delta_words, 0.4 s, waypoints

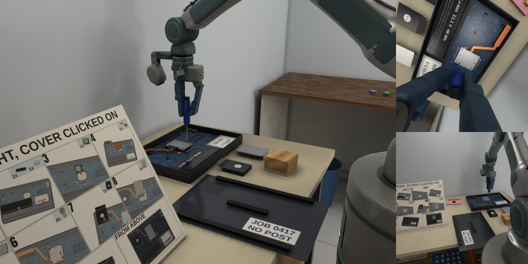R -47 342 1086, 0 100 0, -94 0 35, 20. Base. Camera 471, 0 35 94, 100 1 0

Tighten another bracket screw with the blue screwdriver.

R left 18 near 11 ccw 51 close 20 B500500500
